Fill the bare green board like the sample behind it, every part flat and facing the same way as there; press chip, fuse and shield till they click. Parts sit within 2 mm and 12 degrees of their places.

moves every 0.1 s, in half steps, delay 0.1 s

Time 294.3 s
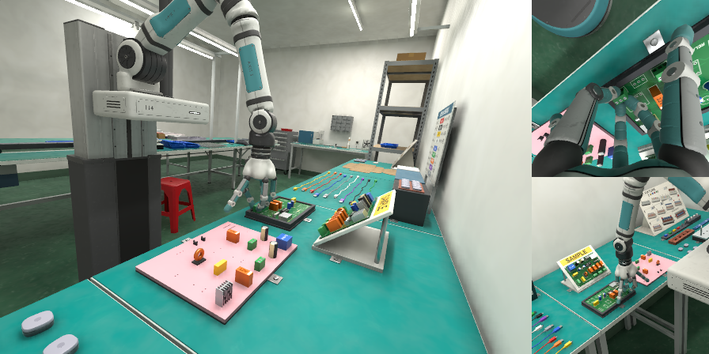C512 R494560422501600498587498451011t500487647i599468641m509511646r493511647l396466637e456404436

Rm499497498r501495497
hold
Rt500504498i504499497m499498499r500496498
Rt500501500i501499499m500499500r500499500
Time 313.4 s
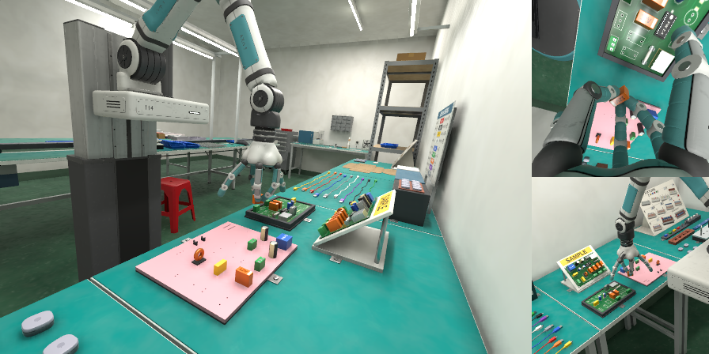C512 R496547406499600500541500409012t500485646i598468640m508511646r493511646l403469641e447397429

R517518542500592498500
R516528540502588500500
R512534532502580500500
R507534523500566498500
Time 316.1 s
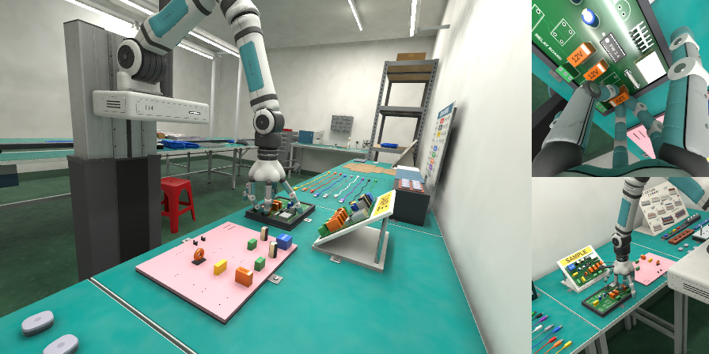C512 R501560417505600502451504413014t500483646i598468641m508511647r492512646l403469640e456405432

Rt500497500m502502500r498502500
Rt500498500i501500499m502502500l499500499
Ri508497495m503503500r498502500l492497495
Ri511496492r498502501l488496492
Ri511496491l489496492
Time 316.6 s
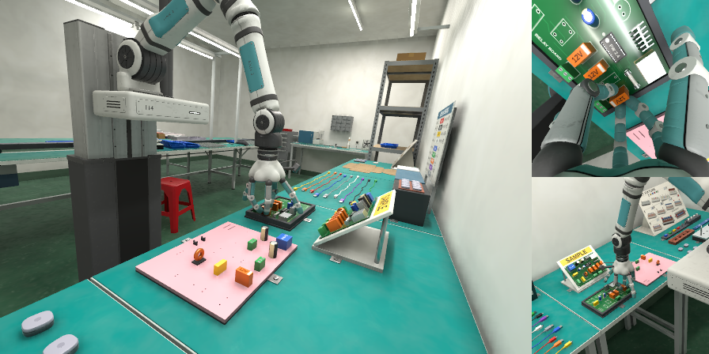C512 R501560417505600502451504413019t500481646i599468640m510514647r490514646l402468639e456405432

Ri505498496l492497494
Ri504499497l495498496
Ri503499497l496499497
Ri504499496
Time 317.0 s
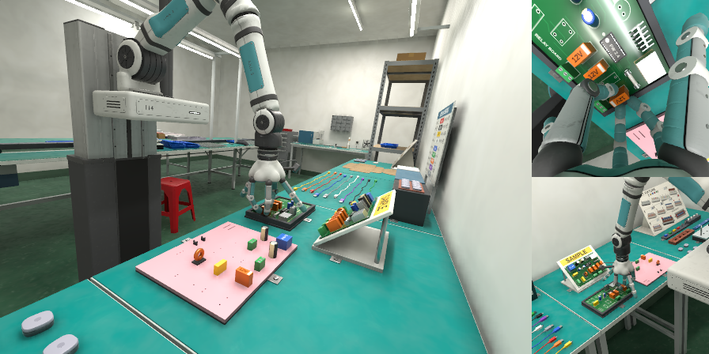C512 R501560417505600502451504413022t500481646i608465633m511515647r489515647l389464631e456405432

R498492500500500504500t500497500m502503500r498503500
R498478500497500508500t500493500i506498494m504506500r496506500
R497460494495506507500t500492500m504507500r495507500
R496442481498516504500i504499496
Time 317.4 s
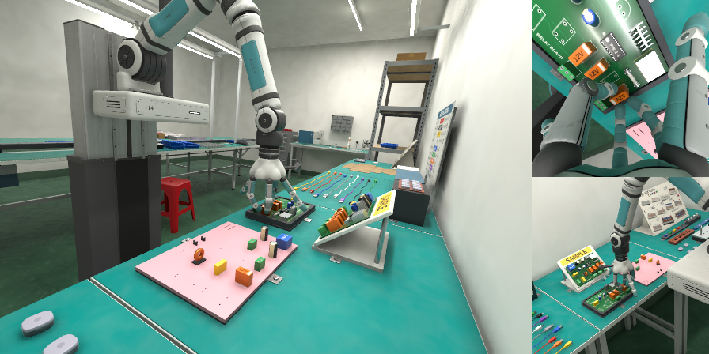C512 R501558417502600501451502413027t500478646i608465633m513517647r487517647l387463629e456404433

R493442457500528502500i504499496m502503500
R490458430500542500500
R488476410500552500500
R487490400500556500500
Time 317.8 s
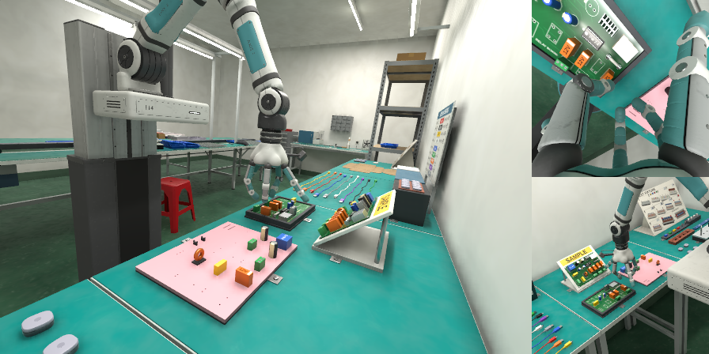C512 R500547408500600500433500426039t500473646i609465633m516522647r484522647l387463629e449398431

R488498396500558500500
R486500394500556500500
R486498392500556500500
R486498394500556500500
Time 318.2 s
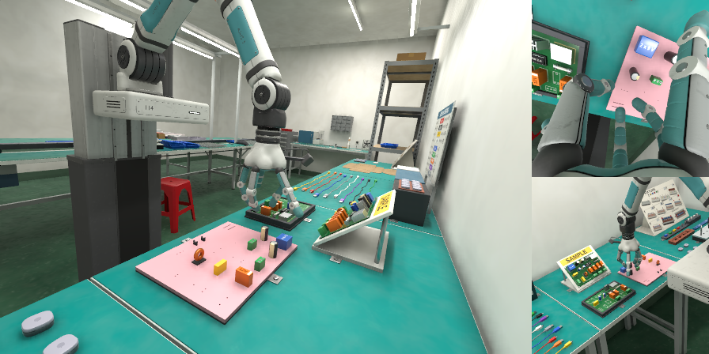C512 R498546385500600500408500461039t500473646i609465632m516522647r484522647l387463629e446402419

R486498394498556500500
R486502394498556500500
R486510396498556500500
R485522398498556500500
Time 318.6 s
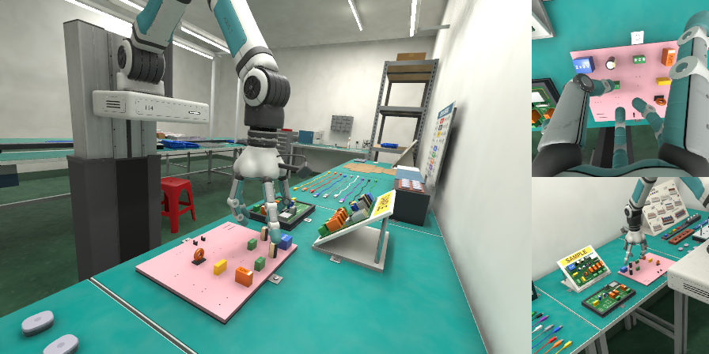C512 R495546361500600501400500504039t500473646i609465632m516522647r484522647l387463629e444408408

R488532410500552500500
R490536430500546500500
R493532457498532500500
R496522481498514500500
